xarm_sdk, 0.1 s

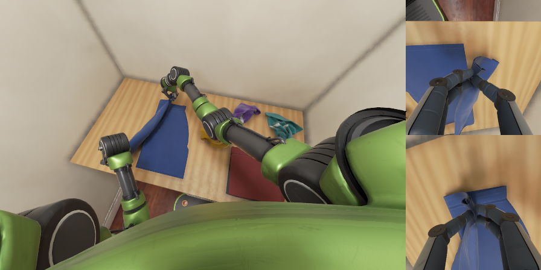R 745 57 931, 12 9 -99, -51 -85 -14, 1, tips 0 -8 145, 12 11 146, -12 10 146. L 419 318 972, 14 5 -99, 53 84 12, 0, tips 0 4 145, 12 -8 146, -12 -9 146. Base. Head -12 64. Camera 95 -11 1662, 43 -9 -90, -21 -98 0
right.set_servo_cartesian([745.1, 57.3, 931.2, -172.1, -3.0, -31.2])
right.set_gripper_position(7)
right.move_thumb(0.0, -7.7, 144.9)
right.move_index(11.5, 10.6, 146.2)
right.move_middle(-11.5, 10.0, 146.4)
left.set_servo_cartesian([419.2, 317.6, 972.1, 172.9, 5.3, 147.3])
left.set_gripper_position(0)
left.move_thumb(0.0, 4.0, 145.1)
left.move_index(11.5, -8.0, 146.1)
left.move_middle(-11.5, -8.8, 146.3)
base.move(0.0, 0.0, 0.0)
head.move(-12.1, 63.9)

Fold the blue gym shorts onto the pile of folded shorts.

right.set_servo_cartesian([744.2, 56.2, 932.2, -168.5, -2.7, -31.4])
right.set_gripper_position(0)
right.move_thumb(0.0, 21.1, 127.0)
right.move_index(11.5, -12.3, 134.6)
right.move_middle(-11.5, -13.8, 134.5)
left.set_servo_cartesian([410.3, 303.2, 991.5, 165.9, 5.3, 145.6])
left.move_thumb(0.0, -25.0, 125.3)
left.move_index(11.5, 15.2, 134.0)
left.move_middle(-11.5, 14.6, 134.3)
